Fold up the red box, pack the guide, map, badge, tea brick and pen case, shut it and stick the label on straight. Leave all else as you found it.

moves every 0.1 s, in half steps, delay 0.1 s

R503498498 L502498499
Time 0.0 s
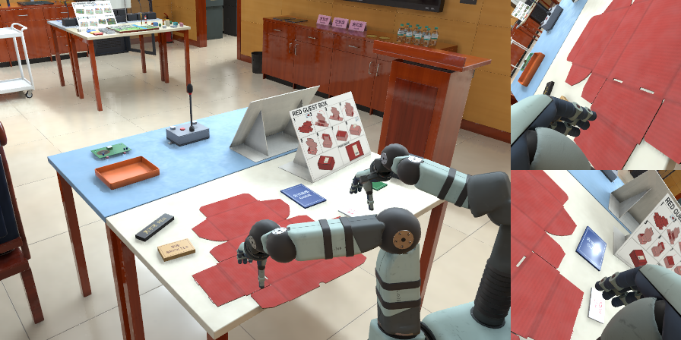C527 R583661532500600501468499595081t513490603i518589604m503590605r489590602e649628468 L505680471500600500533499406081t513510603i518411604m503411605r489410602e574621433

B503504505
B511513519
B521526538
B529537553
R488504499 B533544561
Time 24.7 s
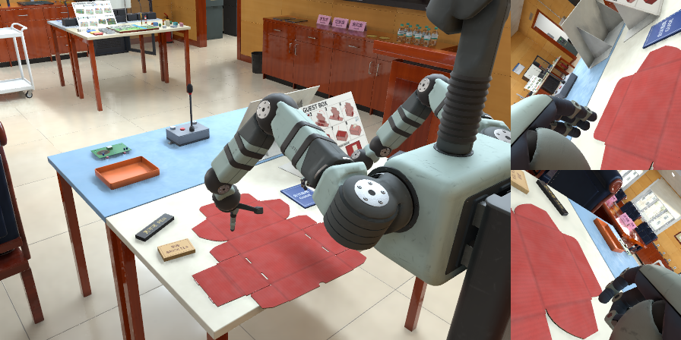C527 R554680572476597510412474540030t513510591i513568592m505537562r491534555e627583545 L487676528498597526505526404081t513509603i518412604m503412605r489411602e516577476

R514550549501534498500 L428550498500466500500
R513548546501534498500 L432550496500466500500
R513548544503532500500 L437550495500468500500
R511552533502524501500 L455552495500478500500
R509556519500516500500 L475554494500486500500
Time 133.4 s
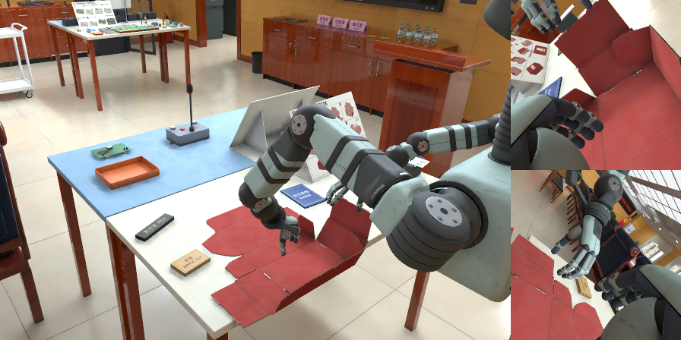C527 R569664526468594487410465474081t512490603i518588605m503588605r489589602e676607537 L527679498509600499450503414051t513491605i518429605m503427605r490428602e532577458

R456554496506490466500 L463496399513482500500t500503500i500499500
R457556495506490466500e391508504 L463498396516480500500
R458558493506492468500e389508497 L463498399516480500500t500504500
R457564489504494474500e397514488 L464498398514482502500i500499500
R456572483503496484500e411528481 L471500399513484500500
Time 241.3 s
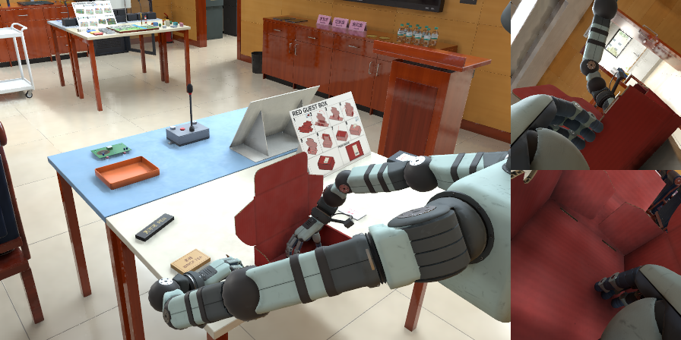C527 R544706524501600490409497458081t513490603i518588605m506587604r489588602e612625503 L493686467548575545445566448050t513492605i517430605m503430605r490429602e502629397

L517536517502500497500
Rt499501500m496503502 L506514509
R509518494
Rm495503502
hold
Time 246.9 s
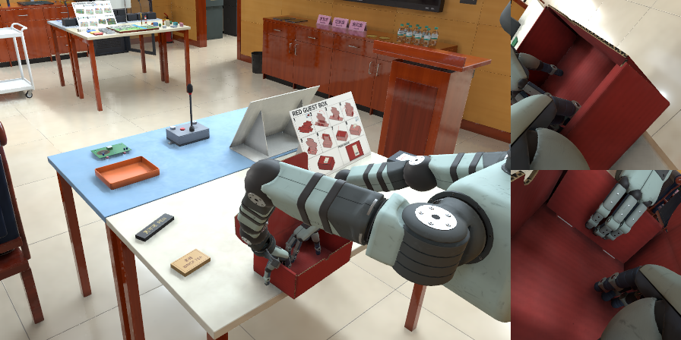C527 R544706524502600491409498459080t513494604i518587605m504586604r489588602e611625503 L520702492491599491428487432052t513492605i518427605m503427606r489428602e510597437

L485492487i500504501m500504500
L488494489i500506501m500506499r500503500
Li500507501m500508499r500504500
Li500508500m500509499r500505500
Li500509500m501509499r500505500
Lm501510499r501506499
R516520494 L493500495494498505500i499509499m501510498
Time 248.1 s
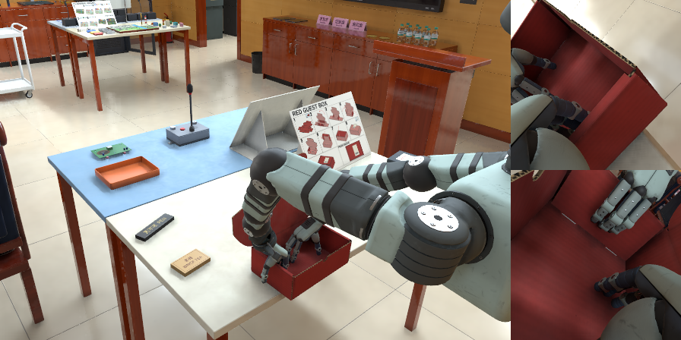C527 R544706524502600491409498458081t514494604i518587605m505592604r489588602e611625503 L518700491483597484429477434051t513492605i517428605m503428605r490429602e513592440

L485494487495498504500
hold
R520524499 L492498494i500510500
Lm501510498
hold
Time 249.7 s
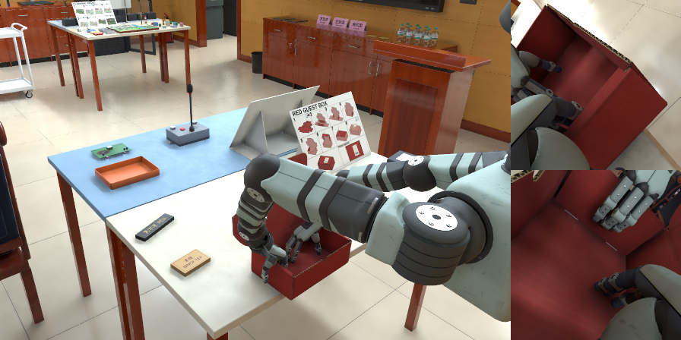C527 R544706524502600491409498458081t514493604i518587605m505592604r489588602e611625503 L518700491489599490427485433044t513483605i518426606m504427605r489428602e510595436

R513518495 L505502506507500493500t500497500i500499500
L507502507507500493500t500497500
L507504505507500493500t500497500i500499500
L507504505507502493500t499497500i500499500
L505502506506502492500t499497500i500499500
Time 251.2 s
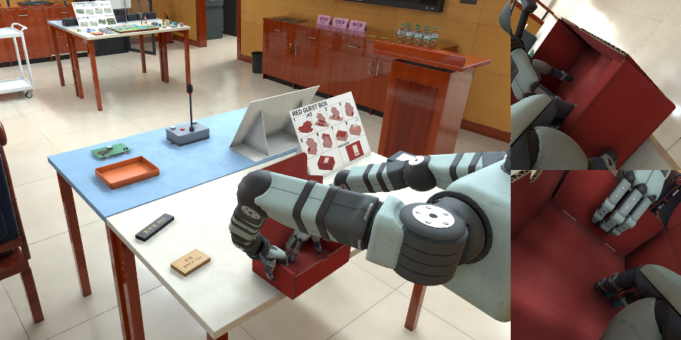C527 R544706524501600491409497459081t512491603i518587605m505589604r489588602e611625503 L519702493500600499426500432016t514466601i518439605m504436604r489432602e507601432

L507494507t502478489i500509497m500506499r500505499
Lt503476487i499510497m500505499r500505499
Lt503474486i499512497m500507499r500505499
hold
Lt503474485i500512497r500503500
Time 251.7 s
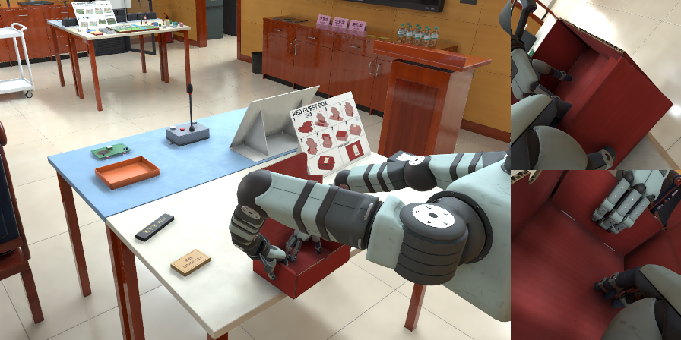C527 R544706524501600491409497459081t512490603i518587605m504589604r489588602e612625503 L519702493500600499426500432009t514463602i517441604m504441604r490439601e507601432

Lt503473485i500511497m500506499r500503500
hold
Lr500503500
Lt503474484m500505498r500503500
hold
Lr500503500
hold
Lt503473483
Lr500501500
hold
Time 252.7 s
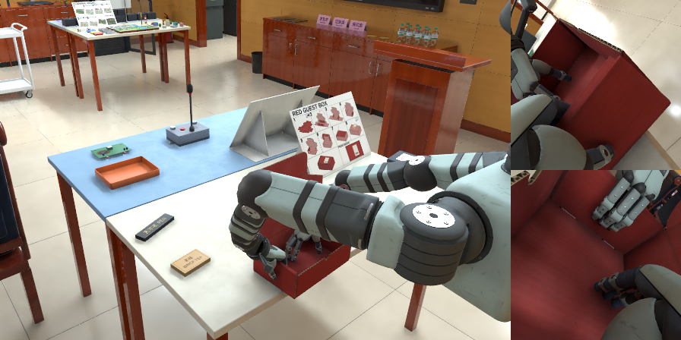C527 R544706525501600491409497459081t511490603i518587605m504588604r489588602e612625503 L519702492500600499426500433004t514461602i517444604m503444604r489444602e507601432

L509496509503500500500t503475484i500508497
L509498509506498495500t501482490i500504499m500502499r501500500
L510498510512498489500t501487494i500501500m500501500
L511500508516498484500t500490495i500498500m500499500
L511502508517498483500t500492496i500498500
L510504507517498483500t500493497i500497500m500498500r499500500
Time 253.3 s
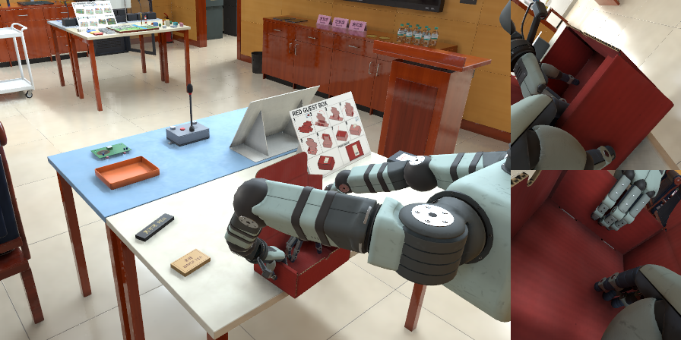C527 R544706525501600491409497459081t511489603i518587605m503587604r489588602e612625503 L520702493508599507428511432007t514462603i517443604m503443604r490443602e506604429

L508506506517498483500t500495498m500499500
L507508505516500484500t500495498i500498500
L507512505514500488500t500495499i500498501
L507516505507500493500t500495499m500499500
L507520505r500499500
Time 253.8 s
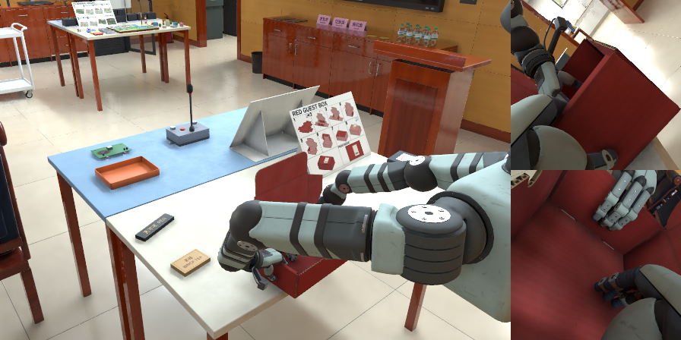C527 R544706525501600491409497459081t511489603i518587605m503587604r489588602e612625503 L520702493520596520431528433013t513466604i517439605m503442604r489443602e504612424

L506522502
L506526502t500493498
L506530502i500501500r500501500
L506532499t500493498
L506532499
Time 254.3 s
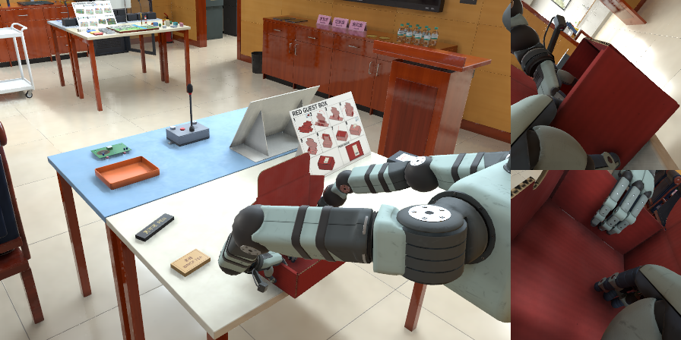C527 R544706525501600491409497459081t511490603i518587605m502588604r489588602e612625503 L520704494520596521431529434017t513469605i517438605m503441604r489442602e505615424

hold
hold
hold
L505514496t500495499i500501500
L505504496497500498500t500499500i500501500
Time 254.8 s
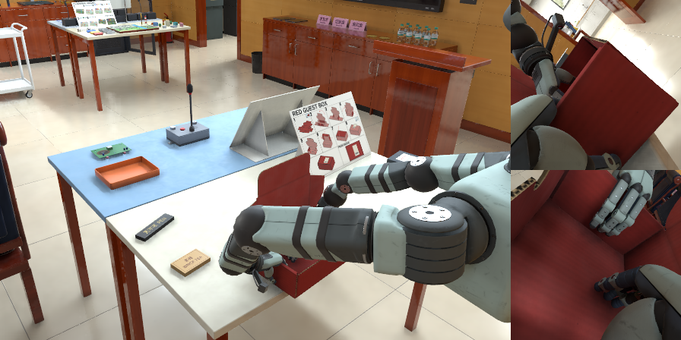C527 R544706525501600491409497459081t511490603i518587605m502589604r489588602e611625503 L521704494519596521431529434018t513470605i517438605m503441604r489443602e505615424

L504494498t500501500i500499500m500499500r500499500
L504480498497500500500
L503466500496500502500t501501500i500498500m500498500r500498500
L503456500494500505500i500498500m500498500r500498500
L502448501493500507500t501504499i500495500m500495500r500495500
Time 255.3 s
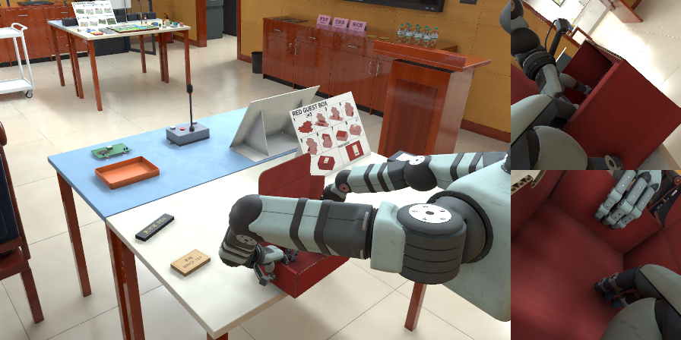C527 R544706525501600491409497459081t512490603i518587605m504587604r489588602e612625503 L521699494518597518431525433022t513473606i517436605m503440604r489442602e504610424

L502438501491500509500t500511499i500492500m500492501r500492500e493436495
L502422501490502510500t500516499i500489500m500489501r500490500
L502412501490502510500t499517500i500489500m500488501r500489500
L502440501t499515500i500489500m500487500r500489500
L502478501t500511500i500492500r500491500
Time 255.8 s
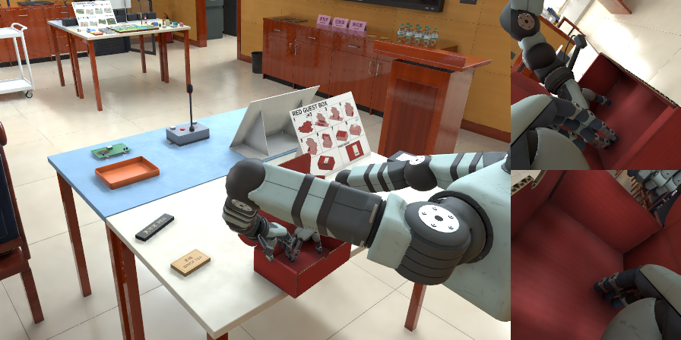C527 R544706525501600491409497459081t512490603i518587605m504587604r489588602e612625503 L521683494511599511429515432047t513486605i517425605m503428606r489431602e502591423

Li500496500m500495500r500496500
Li500500499m500499500
Li500502500m500502500
Li500502500
L498500499i500502500m500503500
Li500503500m500503500
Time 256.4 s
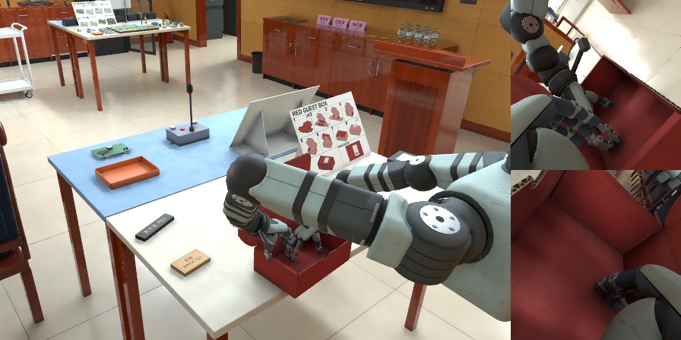C527 R544706525501600491409497459081t512490603i518587605m504587604r489588602e612625503 L521680494510599510428514432064t513497605i517420605m503421605r489424602e502588423

Li500503500
Li500503500
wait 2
L485484494501484498500
L469468488501468498500
L459460486504462498500
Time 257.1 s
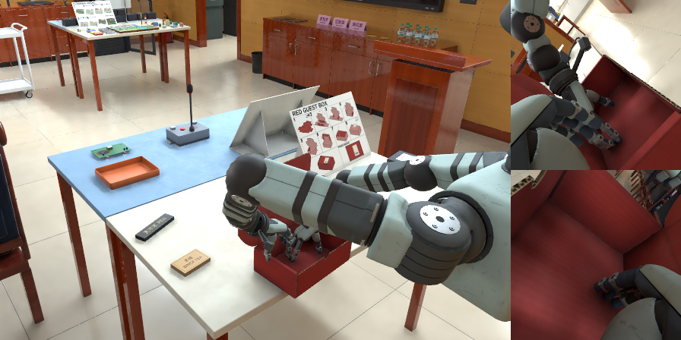C527 R544706525501600491409497459081t512490603i518587605m504587604r489588602e612625503 L521680494510599510429514431061t513497605i517424605m503424605r489424602e502587421

L460460487504462498500
L460460487504462498500
L462458488504462498500
L462460488504462498500e494486447
L462462488504462498500e496488451
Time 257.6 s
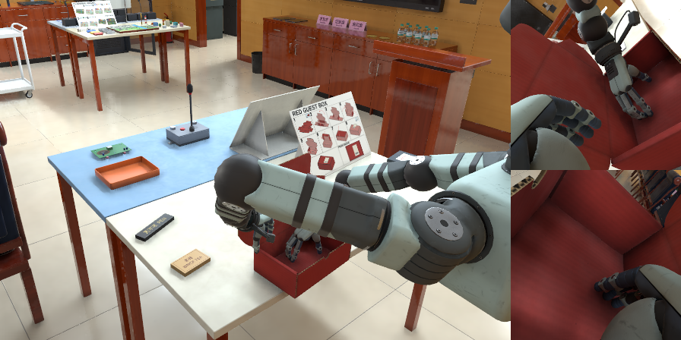C527 R544706525501600491409497459081t512490603i518587605m503587604r489588602e612625503 L510668490507598517459518411061t513497605i517424605m503424605r489424602e498581407

L463470494502462497500e498492462
L466480500501462498500
L469490505500462500500
L470498508500464500500
L469502510500464500500
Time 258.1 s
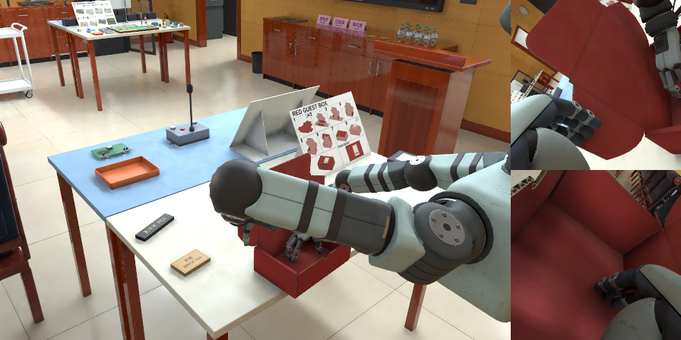C527 R544706525501600491409497459081t512490603i518587605m503587604r489588602e612625504 L500661489502598521492521402061t513497605i517424605m503424605r489424602e498579398

L470502511500462500500
L470502511500462500500
L472502512500462500500
L470502511500462500500
L470502511500462500500
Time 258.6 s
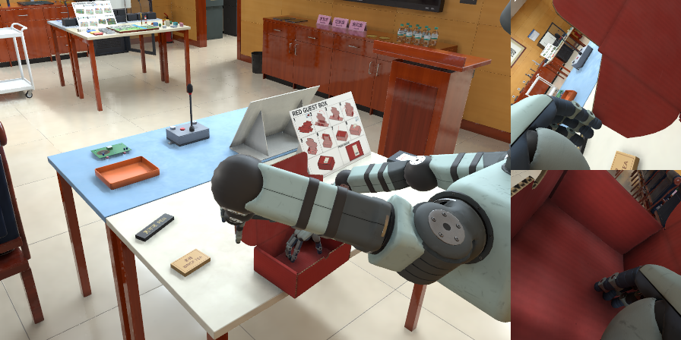C527 R544706525501600491409497459081t512490603i518587605m503587604r489588602e612625504 L492662492495598520526521406060t513497605i518425605m503424605r489424602e498578401

L472504512500462500500
L480508515500466500500
L506528526499476502500
L534544536499488502500e510528563
L550542523500496500500e508524547
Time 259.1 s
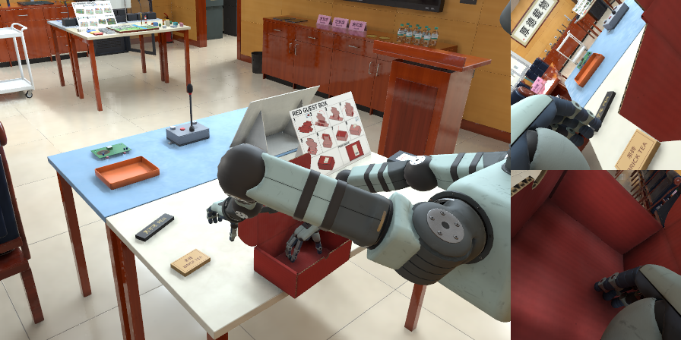C527 R544706525501600491409497459081t512490603i518587605m503587604r489588602e612625504 L486664496489598518553521418060t513497605i517424605m503424605r489424602e500578411

L554530499e504516525
L556516476e500504503
L558506463e499496494
L560502464498500499500e501492498
L562500475e504494508
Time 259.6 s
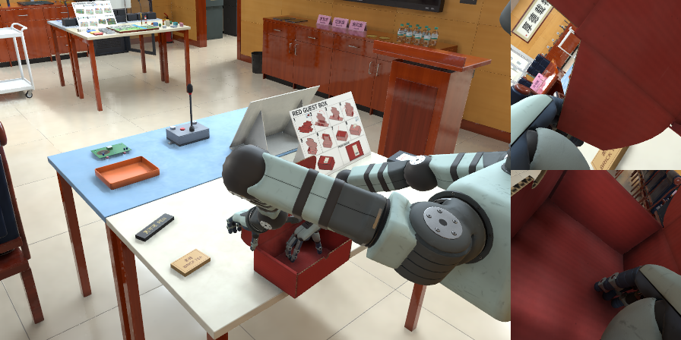C527 R544706525501600491409497459081t512490603i518587605m504587604r489588602e612625504 L500671494488598518554521419060t513497605i517424605m503424605r489424602e501581416

L567502488e510500527
L571502503e518502544
L568502521
L564500538
L554500552
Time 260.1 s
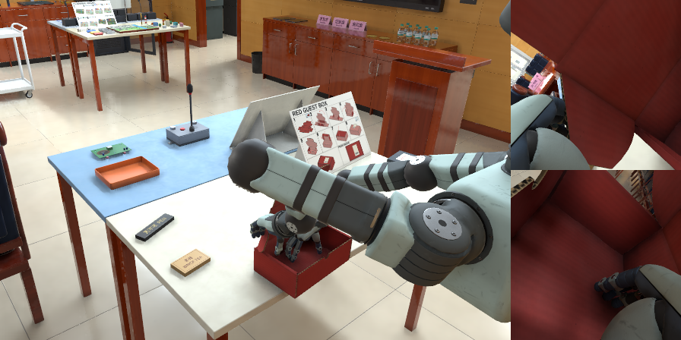C527 R544706525501600491409497459081t512489603i518587605m504587604r489588602e612625504 L516671492489598518555521419061t513497605i517424605m503424605r489424602e504581423

L542500562i502501501
L523500568
L506500568i503500500
L492500560
L484500550i500499500
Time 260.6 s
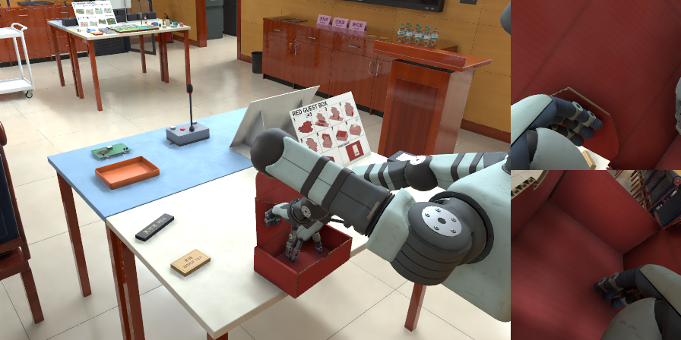C527 R544706525501600491409497459081t512490603i518587605m503588604r489588602e612625504 L524671505489598517554521419059t513497605i517426606m503425605r489424602e513582438

L478498541i499499500m501498500
L478498531
L489500509
L504500483m501496500e490504490
L518502447
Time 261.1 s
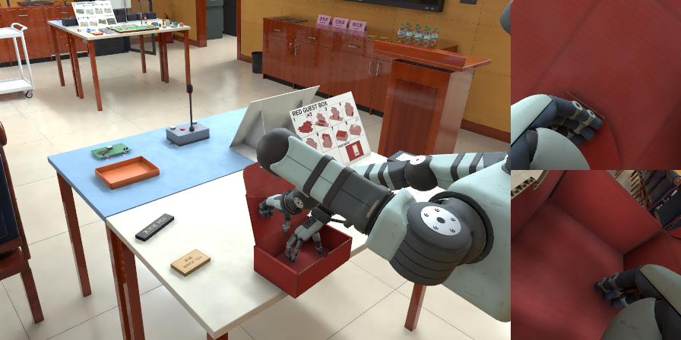C527 R544706525501600491409497459081t512490603i518587605m503588604r489588602e612625504 L521671515489598517554521419059t513497605i518424606m503427605r489424602e515583440

L520502419m500496500
L499502404
L471500409
L439502423m499501500
L425502443m499502500e455500407
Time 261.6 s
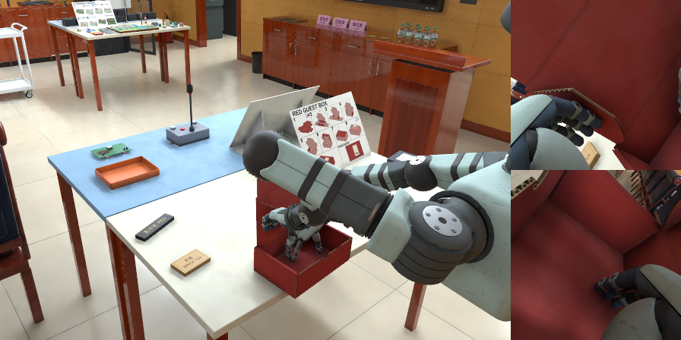C527 R544706525501600491409497459081t512490603i518587605m503588604r489588602e612625503 L522671499488598518554521418061t513497605i518425606m504422605r489424602e508581430

L447500468
L479500488
hold
hold
hold
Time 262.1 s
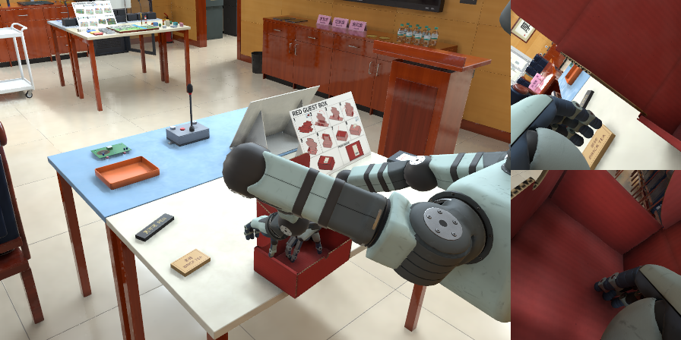C527 R544706525501600491409497459081t512490603i518587605m504587604r489588602e612625503 L511671489489598517554521418060t513497605i518425606m503424605r489424602e502581417

R511492491t500507502i500492501m500494502r500488500
R513464492t501518504i499486502m500491502 L505502496
R517434500t501530503i499480501m501487501 L531508477493504495500
R524412507501498498500t501537500i499479500m500488500 L561514455486508492500
R532404510500496500500t500491498i500506499m500500499e544450541 L576514458486510492500
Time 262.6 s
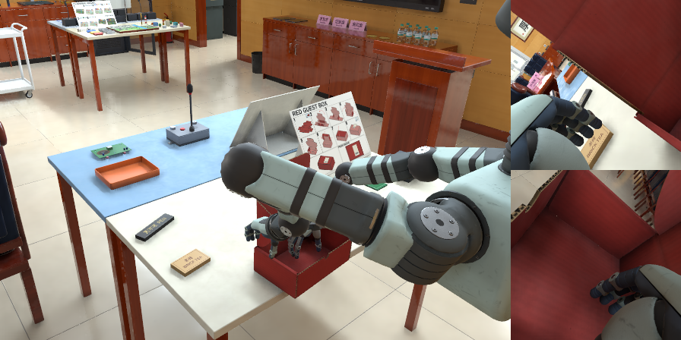C527 R545700524504599490409499459060t513504607i517574607m503579606r489577602e618620511 L512672487490598516554519418060t513497605i518424606m503424605r489424602e502580417

R535408513500494500500t500482498i501510499m500501500r500497500 L579512482489508492500
R545428517499490504500t500481498i501509499m500499500r500493500 L575510519
R553454518500484510500t500498498i500496499m500492500r500490500 L572506551497502498500
R564476520498478516500t500506499i500491500m500489500r500490500 L568504570
R568492521499474519500t500508500i500490500m500490500r500495500 L561504573500500497500e552516576
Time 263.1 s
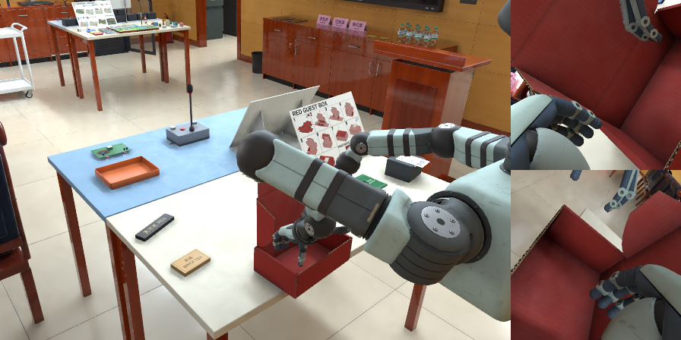C527 R555680528501600492412497452059t513503605i518574606m504574605r489571602e633609521 L531675486496600508549509414060t513497605i518424606m503424605r489424602e509579431

R562506517500476517500t500509500i500496500m500495500r500497500 L535514576499502492500e527524541
R547518509502480514500t500508500i500496500m500497500 L505524579498504486500e508536520
R523526502t500502500 L487526560498502486500
R506516499500496503500t500503500r500499500 L489516526
Rt500510498i500492499m500496499 L495504504
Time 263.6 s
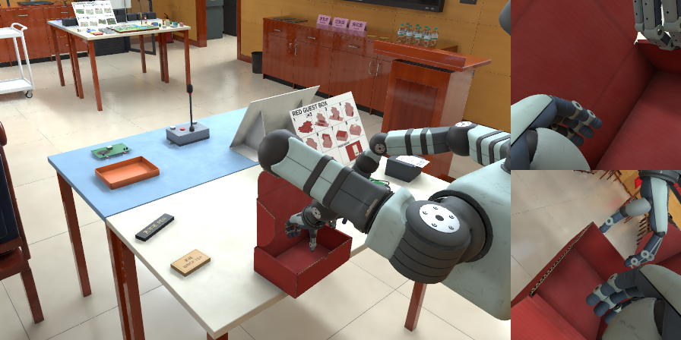C527 R568682533489599492423487437039t513513605i518565606m504564605r489565602e644609523 L539680506504600505549503413060t513497605i518424606m503424605r489424602e516585442

Rt500500499i500499500m500499500
Rt499500500 L501498498
R503512495m500502500 L497512515500502497500
R505530496m500501500 L490530535500502493500
R503544495 L489552546500502493500
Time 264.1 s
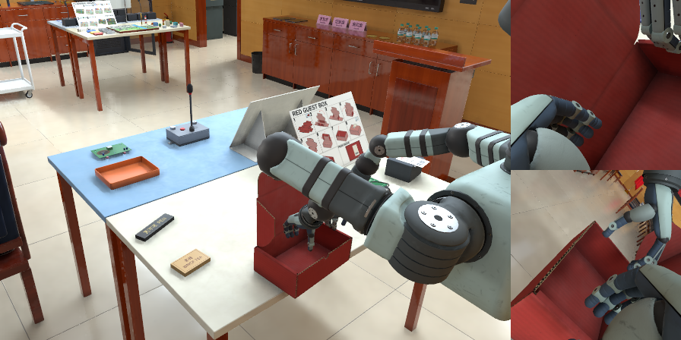C527 R568684533489599492424486437035t513515605i518563606m504563605r489564602e644610523 L538681508506600505549502413060t513497605i518424606m503424605r489424602e516587442

R501546498 L493570544
R502546497 L499578533
R502542497 L501574520
R503544495 L501562508
R502540497 L500550500
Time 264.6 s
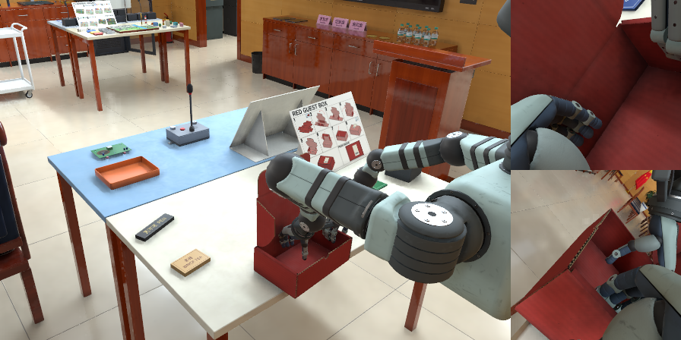C527 R569696532489599491424486437036t512515605i518563606m504563605r489564602e640616521 L537698518509599505548500412060t513497605i518424606m503424605r489424602e522601448

R501528496 L500538497
L500532497
L501518498
L502518494
Lm501498501
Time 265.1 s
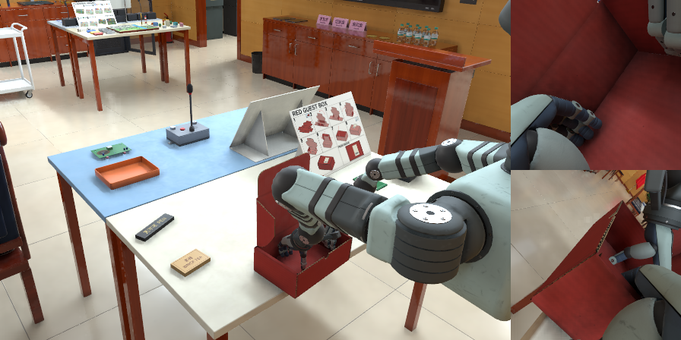C527 R569701532489599492424486437036t512515605i518563606m504563605r489564602e637620519 L537706518508599506548501412060t513497605i518424606m503426605r489424602e524607450

Lt500499500
hold
R500504500 Lm501497501
R500508500
R500512500 Lm501496501
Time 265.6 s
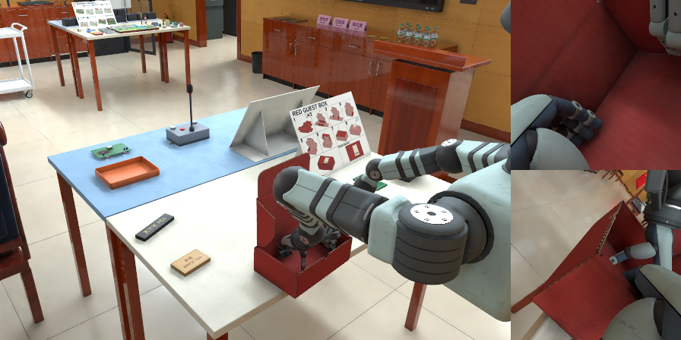C527 R569702532489599492424486437036t512515605i518563606m504563605r489564602e637620519 L536706518508599506548502412060t513498604i518424606m503426605r489424602e524608450

R498514499 Lt499498500
R498514499
R500516500 Lm500495501
R502520501
R503524500
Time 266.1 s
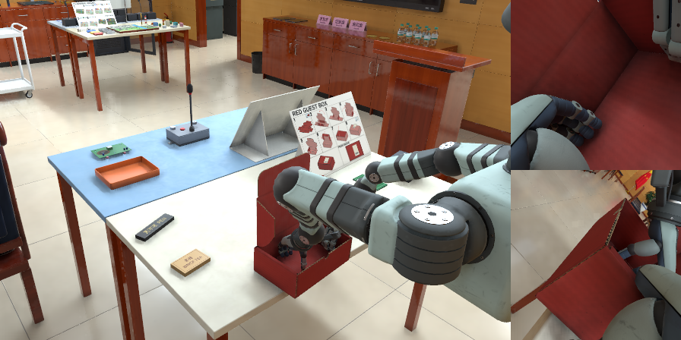C527 R568704532488599492424485437036t512515605i518563606m504563605r489564602e635622518 L537706518508599506548501412060t513497604i518424606m503425605r489424602e525608450

R503526500 Lm501495502
Lt499499500
hold
hold
R506510499t500498499i500502499m500502500r500502500
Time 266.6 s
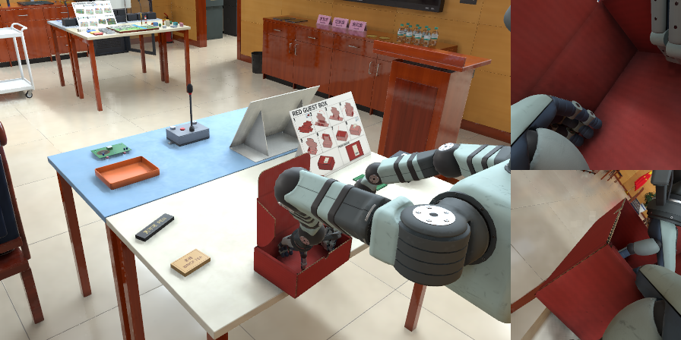C527 R568704532487599492424485437036t512515605i518563606m504563605r489564602e634622517 L537706518508599506548502412059t513496604i518424606m503425605r489424602e525608450

R504494501t500495500i500506500m500506501r500505500
R503474500t500491500i500509500m500509500r500509500 Lt498500501
R500454500t500489500i500511500m500510500r500510500
R498434499e523468516 Lt498498501m501493502
R501426498m500504500 Lm501492501
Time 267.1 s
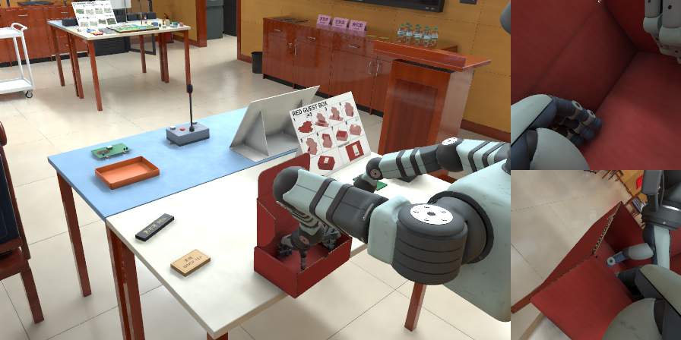C527 R569699532489599492424486437051t512508605i518572606m504572605r489572603e638618520 L536706519508599507548502413060t513498605i518424606m503427605r489424602e524608450

R500414500i500501500 Lt499499500m500495501
R499408504500504500500 Lt500493500i500504500m500499500
R502418521499514502500 Lt500485500i500508500m500503500
R505436538498526503500 Lt501480499i499510500m500504500
R508450547495534504500 Lt501483499m500504500
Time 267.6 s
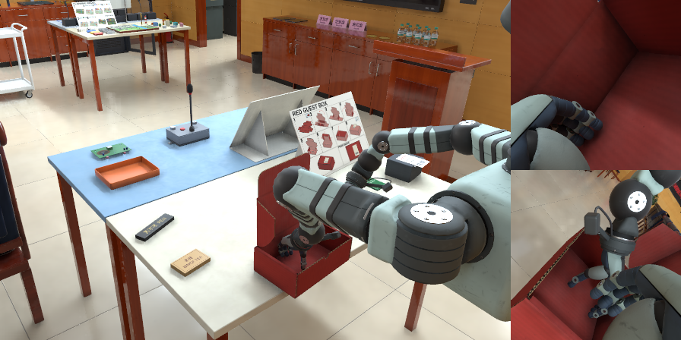C527 R569678534488599493421486440060t512503604i518576605m503575605r489576602e647608524 L537706518508599506548501412058t513497605i518428606m503426605r489424602e525607450

R508454552497536505500 Lt500487499i500501500m500503500
R508456552498538503500 Lt500493500i500496500m501502500
R505454552499538504500 Lt500497500i500494500m501501501
R506454551498538506500e533504501 Lt500499500i500495500m501500501
R505458548497536505500 Lt500501500i500496500
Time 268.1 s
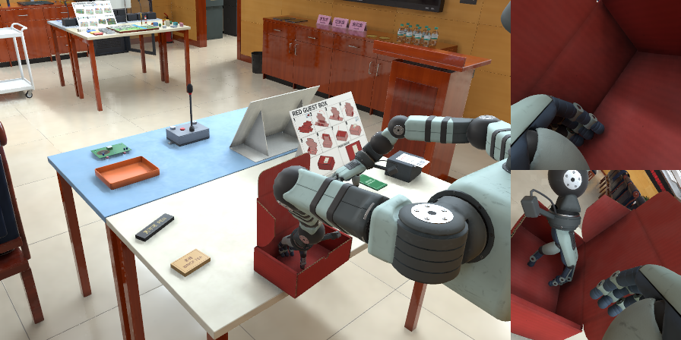C527 R571665547482598495407482469060t512503604i518575605m503575605r489576602e658605525 L537706518508599506548501412052t513492605i517431606m503426605r489424602e524607450

R505476531499522502500 Lm500499501
R501490513500508500500 Lt500501501i500498500
Lt500502500
R497500498500500500500 Lm500498500
Li500499500
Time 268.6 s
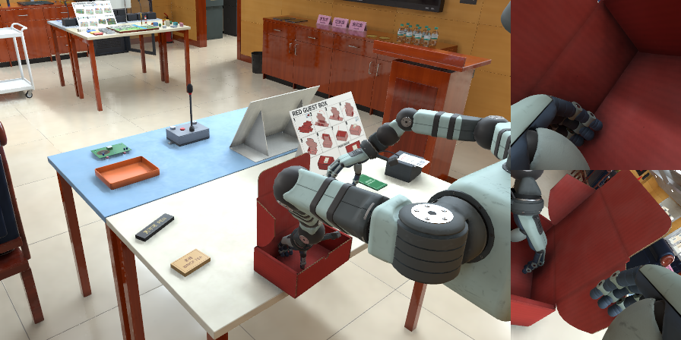C527 R572659554479598497403479485060t512503604i518575605m503575605r489576602e662605525 L537706519508599506548501412054t513493605i517426606m503427605r489424602e524607450

Lt500502500
hold
hold
hold
R497500498
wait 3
R494500513500516500500
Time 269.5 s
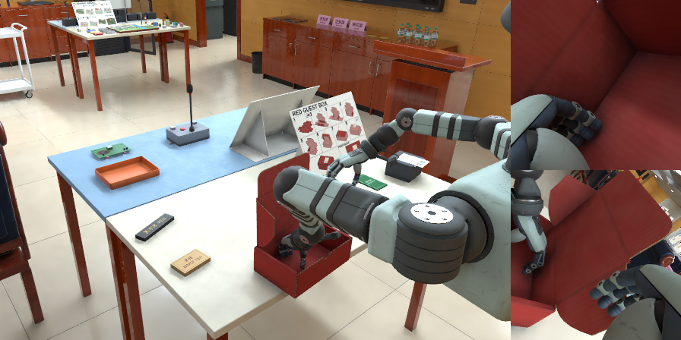C527 R572659554479598497403479485060t512503604i518575605m503575605r489576602e662605525 L537706519508599506548501412055t513493604i517426606m503427604r489424602e524608450

R489502526500532500500
R489504534500540500500
R489504534500540500500
R489502534500540500500
R487502532501538498500
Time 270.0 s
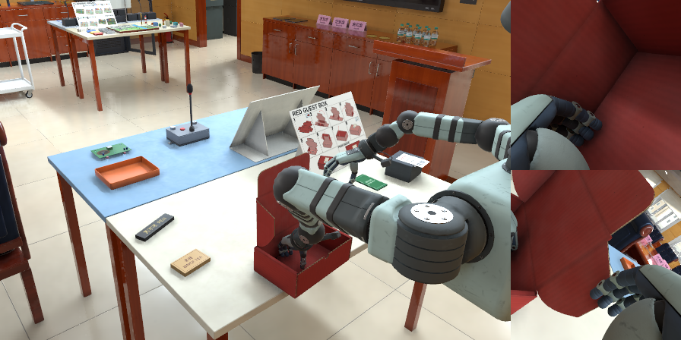C527 R570660560479598502403479510060t512503604i518575605m504575605r489576602e663607525 L537706519508599506548501412055t513493604i517426606m503427604r489424602e524608450

R485504531501538498500
R487504532500540500500
R487504532500540500500
R487504530503538500500e477514498
R479514512503532500500
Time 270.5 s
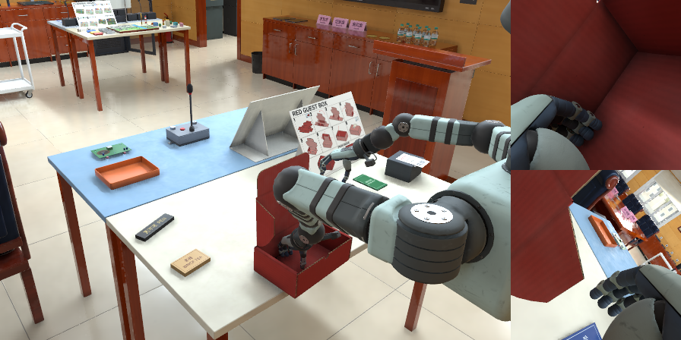C527 R567661569481598509412479543060t512503604i518575605m504575605r489576602e660608525 L537706519508599506548501412055t513493604i517426606m503427604r489424602e524608450

R471528492500524500500
R469540468
R475544448500504500500
R499532438
R527512441
